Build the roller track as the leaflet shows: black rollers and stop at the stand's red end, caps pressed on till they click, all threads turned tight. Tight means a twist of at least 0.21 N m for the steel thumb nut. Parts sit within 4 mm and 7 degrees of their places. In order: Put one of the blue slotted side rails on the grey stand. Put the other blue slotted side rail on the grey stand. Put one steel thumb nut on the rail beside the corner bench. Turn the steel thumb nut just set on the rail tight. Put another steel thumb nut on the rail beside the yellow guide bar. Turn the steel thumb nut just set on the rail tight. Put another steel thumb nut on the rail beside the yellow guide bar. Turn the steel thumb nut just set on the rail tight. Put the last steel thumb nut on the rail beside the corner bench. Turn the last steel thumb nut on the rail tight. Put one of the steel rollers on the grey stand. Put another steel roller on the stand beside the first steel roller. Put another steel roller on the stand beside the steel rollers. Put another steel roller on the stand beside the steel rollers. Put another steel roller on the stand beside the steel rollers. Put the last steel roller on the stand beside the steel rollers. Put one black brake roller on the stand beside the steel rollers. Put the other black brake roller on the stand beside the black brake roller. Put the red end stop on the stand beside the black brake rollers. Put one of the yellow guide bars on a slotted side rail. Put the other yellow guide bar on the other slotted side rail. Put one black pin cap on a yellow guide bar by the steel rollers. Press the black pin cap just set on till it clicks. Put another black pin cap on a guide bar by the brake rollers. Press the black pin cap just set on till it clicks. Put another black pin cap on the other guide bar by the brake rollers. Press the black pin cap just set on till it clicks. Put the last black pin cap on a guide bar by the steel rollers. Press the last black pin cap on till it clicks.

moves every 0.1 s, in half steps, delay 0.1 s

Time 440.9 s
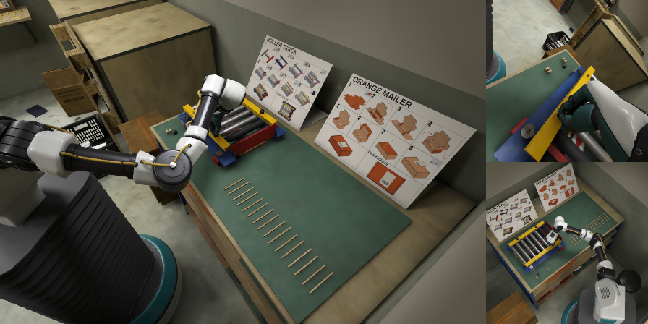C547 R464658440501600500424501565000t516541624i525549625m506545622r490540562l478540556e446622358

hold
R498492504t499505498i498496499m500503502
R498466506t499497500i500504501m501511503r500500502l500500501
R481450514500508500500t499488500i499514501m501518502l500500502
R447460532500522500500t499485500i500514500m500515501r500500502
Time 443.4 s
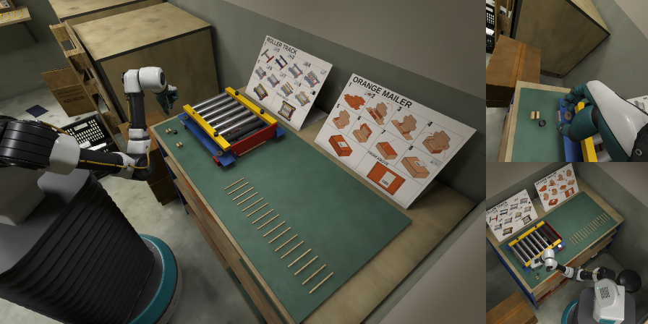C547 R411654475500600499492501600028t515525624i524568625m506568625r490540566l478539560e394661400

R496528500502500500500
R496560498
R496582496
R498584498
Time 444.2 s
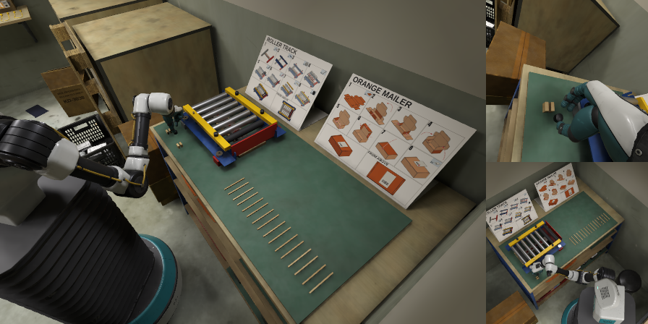C547 R410680475500600500492500600028t515525624i524568625m506568625r490540566l478539560e389669388

R498516498
R498506500i500495500m500496500
R498500500t500504500i500495500m500496500
Ri500495500m500496500
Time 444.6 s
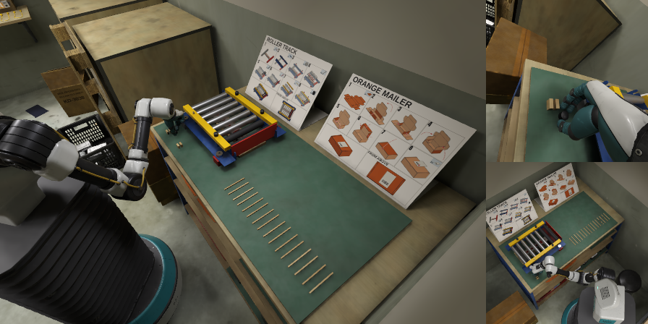C547 R410683475500600500492500600019t515529624i524563625m506564625r490540566l478539560e388670386

Rt500504500i500495500m500496500
Rt500505500i500495500m500496500
Rt500505500i500494500m500496500
Rt500501499i500499499m500496500
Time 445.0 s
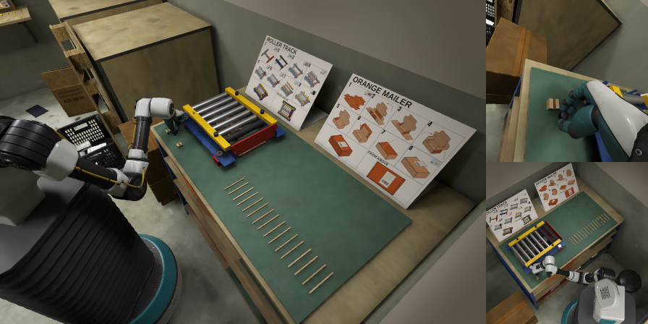C547 R410683475500600500492500600013t515530625i524558626m506559625r490540566l478539560e388670386

Rt500506499i499497499m500499500
Rt501513496i498495498m500497498r500500498l501500498
Rt501519494i498492497m500495496r500500497
Rt501520493i498491496m500493496l501500497
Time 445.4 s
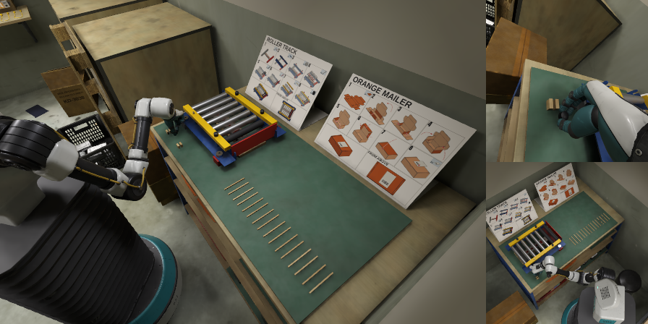C547 R410683475500600500492500600011t515532625i524557626m506558625r490540565l479539559e388670386

Ri498491497r500500497
R498496498t501518494m499492497r500500497l501500498
R498474500l501500498
R498446500r500500497l500500498
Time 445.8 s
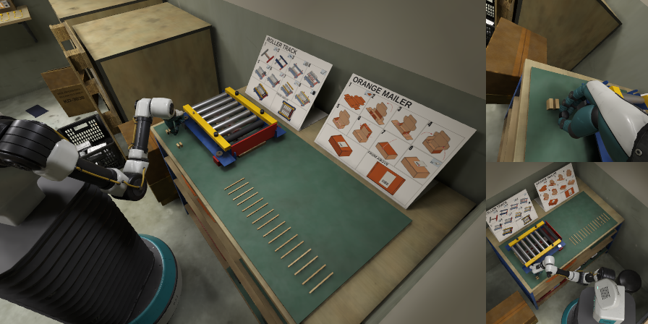C547 R410683475500600500492500600009t515533624i524557626m506558625r490540561l479540556e388670386

R498418502
R502404500500502500500r500501497l500500498
R522406504500508500500
R547418510500514500500r500501498l500501498
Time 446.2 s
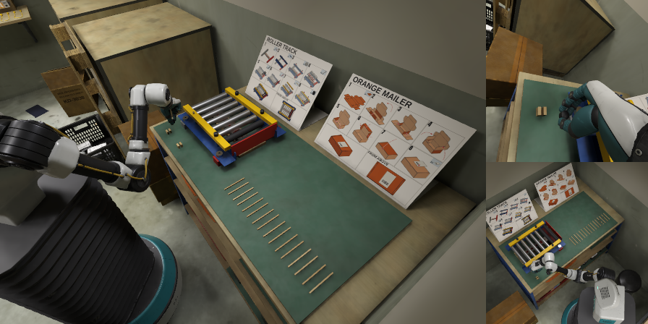C547 R411666476500600500494500600009t515533624i524556626m506558625r490541559l479540553e391666392

R573442512500522500500
R589462513500526500500
R585474513500526500500r500501499l500501499
R567478512500522500500
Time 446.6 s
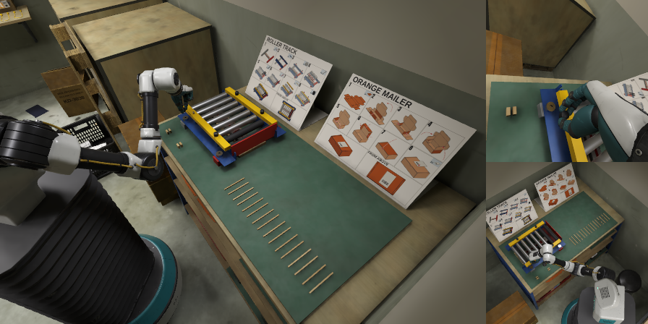C547 R428655479500600500510500600009t515533624i524556626m506558625r490541557l478541552e404658397

R540486507500514500500
R512492501t502517495r499501499
hold
R496496498
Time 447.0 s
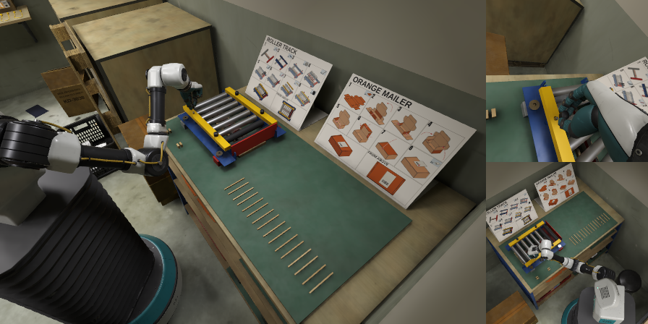C547 R435653480499600500518500598009t515533624i524557626m506558625r490542556l478541551e409654398

R498498498
R498512498500500498500
R496526498
R496522498500500498500
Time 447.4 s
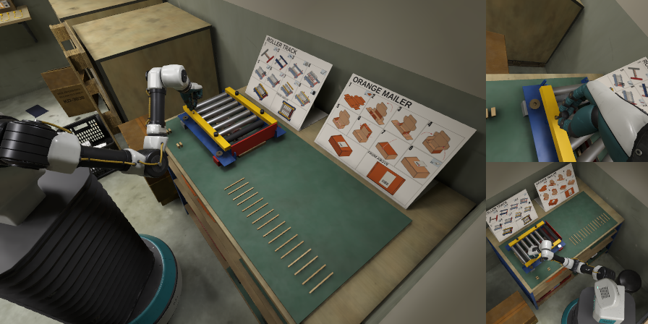C547 R435655480500600500518500598009t515533624i524557626m506558625r490543556l478541551e409654398

hold
hold
hold
R496498500
R496500500
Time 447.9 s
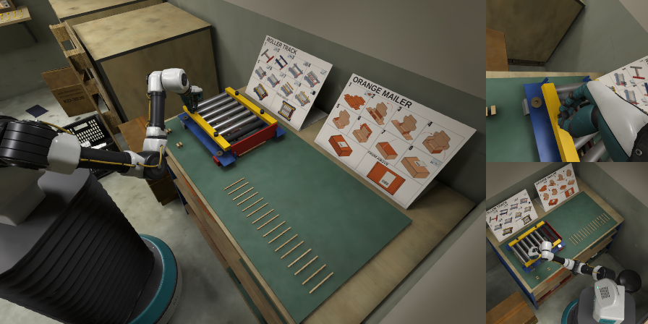C547 R435658480501600500518500598009t515533624i524557626m506558625r490543556l478541551e408656396

R496504498
R498504498
R498504498
R498504500
